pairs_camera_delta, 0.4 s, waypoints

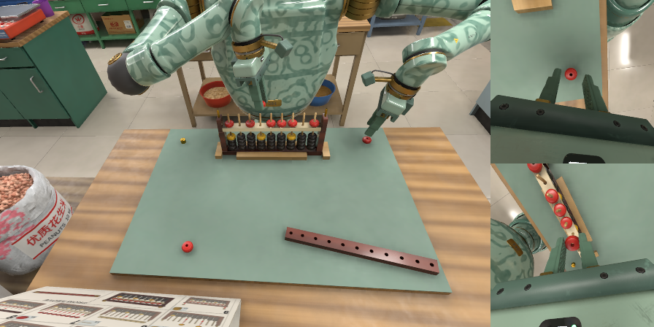R 39 -152 652, 23 71 67, -34 70 -63, 22. L 352 -103 738, -17 60 78, 42 -68 61, 36. Base. Camera 563, -8 -68 -73

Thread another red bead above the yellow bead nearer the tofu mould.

R: position x=+0 y=+3 z=+6 rotation rx=+0.2 ry=-0.2 rz=-0.2 grip=-22 | L: position x=+0 y=+3 z=+4 | base forward=+0 left=+0 turn_left=+0.0
